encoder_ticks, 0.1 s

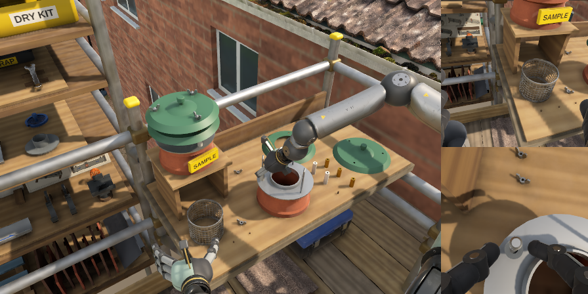R joints 104 10 -121 82 -57 -18 -108, 714 -62 171, 58 -7 -81, -1 -100 8, 27, tips 0 -24 145, 23 98 133, 0 21 146, -23 98 133. L joints -1 47 37 116 -72 -5 155, 560 403 303, 81 -43 -40, -47 -88 0, 126, tips 0 76 145, 23 -74 147, 0 -74 147, -23 -74 147. Torso joints 739. Base. Camera 107 667 1052, 59 -51 -63, -68 -74 -4
3236,2162,673,2985,1400,1848,815,27,0,-24,145,23,98,133,0,21,146,-23,98,133,2032,2584,2467,3370,1227,1991,3806,126,0,76,145,23,-74,147,0,-74,147,-23,-74,147,739,0,0,2048

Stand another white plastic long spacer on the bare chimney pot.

3267,2179,692,3047,1358,1845,857,30,0,-26,145,23,103,129,0,24,146,-23,103,129,2031,2583,2468,3371,1227,1992,3807,126,0,76,145,23,-74,147,0,-74,147,-23,-74,147,739,0,0,2048
